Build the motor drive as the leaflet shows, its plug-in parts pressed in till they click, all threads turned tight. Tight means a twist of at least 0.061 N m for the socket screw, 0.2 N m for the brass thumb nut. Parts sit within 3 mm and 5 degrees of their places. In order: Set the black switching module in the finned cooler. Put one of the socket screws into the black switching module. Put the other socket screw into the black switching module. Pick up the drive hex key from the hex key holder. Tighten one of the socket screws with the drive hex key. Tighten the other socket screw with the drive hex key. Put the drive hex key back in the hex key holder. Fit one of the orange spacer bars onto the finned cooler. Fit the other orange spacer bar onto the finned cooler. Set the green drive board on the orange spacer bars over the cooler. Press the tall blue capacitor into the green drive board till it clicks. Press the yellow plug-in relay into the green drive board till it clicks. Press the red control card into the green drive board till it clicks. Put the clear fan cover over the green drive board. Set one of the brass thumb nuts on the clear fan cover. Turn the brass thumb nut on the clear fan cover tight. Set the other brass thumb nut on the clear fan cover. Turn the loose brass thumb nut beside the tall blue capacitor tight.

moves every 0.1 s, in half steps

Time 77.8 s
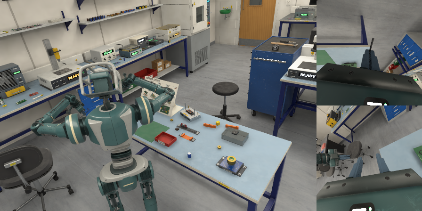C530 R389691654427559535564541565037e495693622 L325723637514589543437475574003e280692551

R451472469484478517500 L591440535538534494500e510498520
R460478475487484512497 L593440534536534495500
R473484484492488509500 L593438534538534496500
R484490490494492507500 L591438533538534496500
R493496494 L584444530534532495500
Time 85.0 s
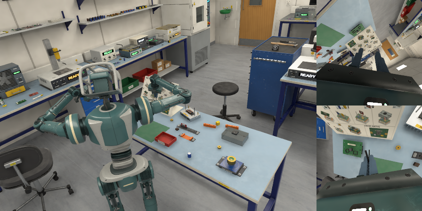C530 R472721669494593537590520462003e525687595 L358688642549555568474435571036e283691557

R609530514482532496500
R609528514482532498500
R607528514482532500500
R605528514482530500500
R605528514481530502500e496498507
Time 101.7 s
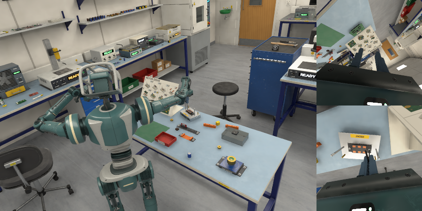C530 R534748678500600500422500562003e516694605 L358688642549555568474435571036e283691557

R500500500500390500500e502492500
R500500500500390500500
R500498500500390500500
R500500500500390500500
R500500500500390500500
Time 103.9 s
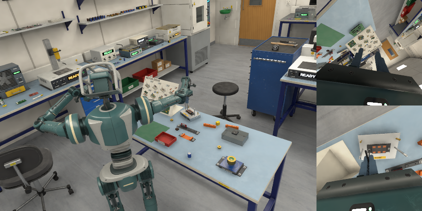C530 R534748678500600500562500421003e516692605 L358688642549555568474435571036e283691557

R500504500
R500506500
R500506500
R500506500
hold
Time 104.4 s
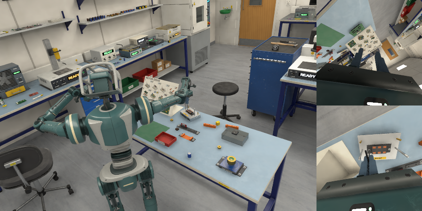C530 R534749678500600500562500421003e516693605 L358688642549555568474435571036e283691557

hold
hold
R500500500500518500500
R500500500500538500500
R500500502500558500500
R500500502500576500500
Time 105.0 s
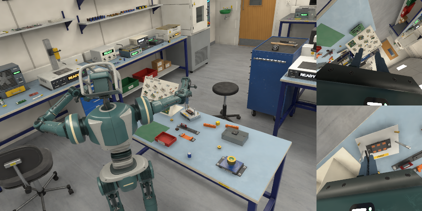C530 R534749678500600500535500406003e516693605 L358688642549555568474435571036e283691557

R500500500500592500500
R500500500500604500500e500498498
R500500500500610500500
R500500500500612500500
R500500500500612500500
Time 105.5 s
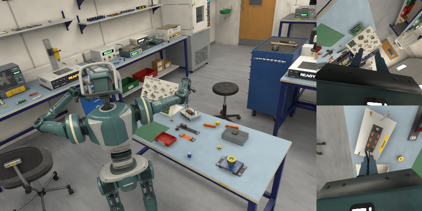C530 R534749678500600500453500412003e516693605 L358688642549555568474435571036e283691557

R500500500500612500500
R500500500500612500500
R500500500500610500500e500498498
R500500500500610500500
R500500502500612500500
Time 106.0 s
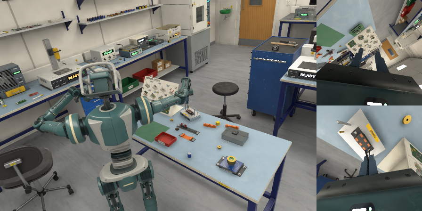C530 R534749678500600500400500491003e516693606 L358688642549555568474435571036e283691557

R500500502500612500500
R498500500500612500500
R498500500502612498500
R500500500502612500500e507494497
R500500500500610500500
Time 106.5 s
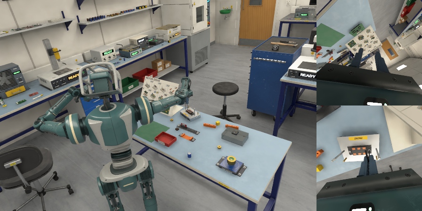C530 R534749678500600500447500585003e516694605 L358688642549555568474435571036e283691557

R500500500500612500500
R500500500500612500500
R500500500502612500500
R500500500500610500500
R500500502500610500500
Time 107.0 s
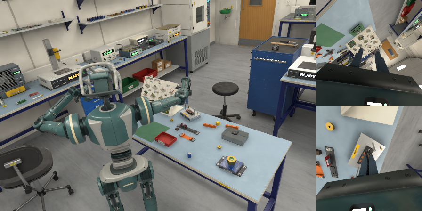C530 R534749678500600500542500591003e516694605 L358688642549555568474435571036e283691557

R500500502500612500500
R498500500500610498500
R498500500502600498500
R500500500500588500500
R500500502500570502500e498494502
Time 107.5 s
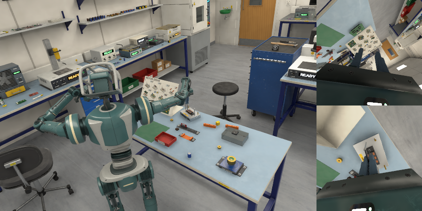C530 R534749678500600500597500524003e515696605 L358688642549555568474435571036e283691557

R500500502500550500500 Le500494500
R500498500502520500500
R500496500502496500500
R500494500500490500500
R500492500500490500500
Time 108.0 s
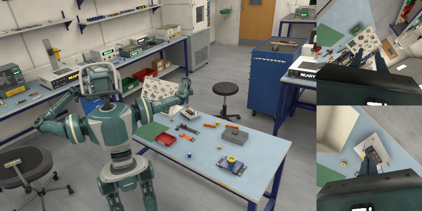C530 R534748678500600500599500514003e516694605 L358688642549555568474435571036e283690556

R500494500500480500500
R500498500500464500500
R500500500500442500500
R500500500500426500500
R502500500500410500500
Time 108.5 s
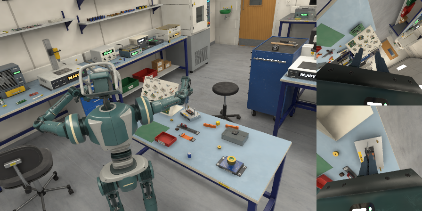C530 R534748678500600500582500557003e516694605 L358688642549555568474435571036e283690556

R502500500500398500500
R500500500500390500500
R500500500500390500500
R500500500500390500500
R500500500500390500500
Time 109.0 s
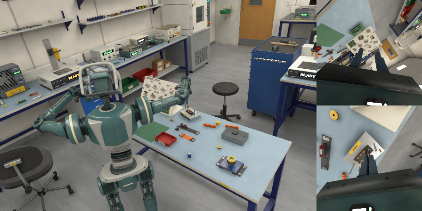C530 R534748678500600500498500600003e516694605 L358688642549555568474435571036e283690556

R500500500500390500500
R500500500500390500500
R500500500500390500500e502494502
R500500500500390500500
R500500500500390500500
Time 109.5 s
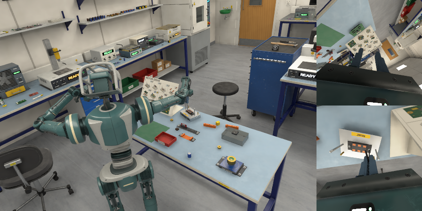C530 R534748678500600501422500562003e516693605 L358688642549555568474435571036e283690556

R500500500498390500500
R500500500498390500500
R500500500500390500500
R500500500500390500500
R500500500500390500500
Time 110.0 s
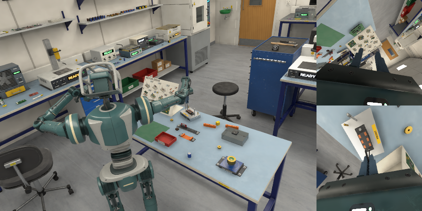C530 R534748678500600500405500469003e516693605 L358688642549555568474435571036e283690556

R500500500500390500500e502494498
R500500500500390500500
R500498500500390500500
R498500500500390500500
R500500500500390500500
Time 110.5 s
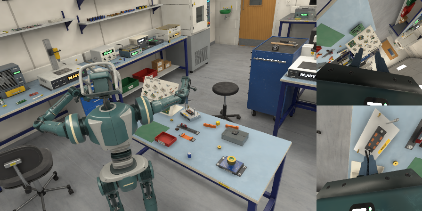C530 R534748678500600500483500401003e516693605 L358688642549555568474435571036e283690556

R500500500500392500500
R500500500500402500500
R500500500500414500500
R500500500500432500500
R500500500500450500500
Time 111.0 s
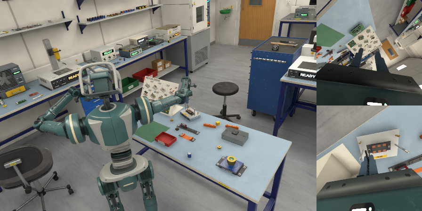C530 R534748678500600500556500417003e516693605 L358688642549555568474435571036e283690556

R500500500500472500500e502494502
hold
hold
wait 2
R500502500
R500504500
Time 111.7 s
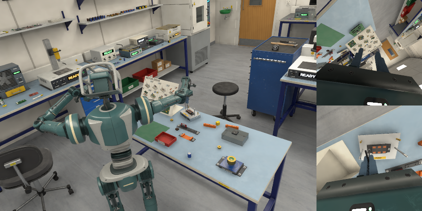C530 R534748678500600500562500422003e517692605 L358688642549555568474435571036e283690556

R500506500
R500506500
R500506500
hold
hold
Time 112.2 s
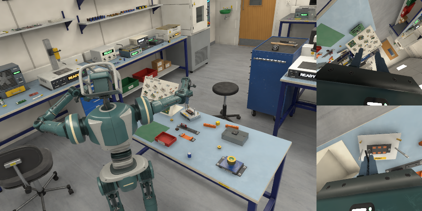C530 R534749678500600500562500422003e516692605 L358688642549555568474435571036e283690556

hold
R500500500500518500500
R500500500500538500500
R500500502500558500500
R500500502500574500500
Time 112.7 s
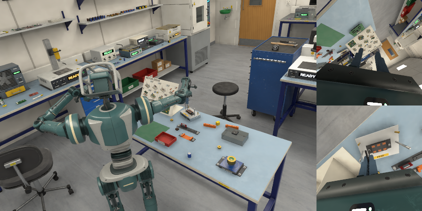C530 R534749678500600500542500409003e516693605 L358688642549555568474435571036e283690556

R500500502500592500500
R500500500500606500500
R500500500500610500500
R500500500500612500500e500498498
R500500500500612500500
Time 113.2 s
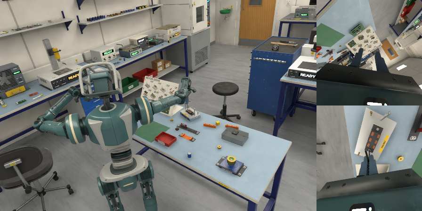C530 R534749678500600500453500412003e516693605 L358688642549555568474435571036e283690556

R500500500500612500500
R500500502500612500500
R500500502500612500500
R500500500500610500500
R500500500502610500500e507494497
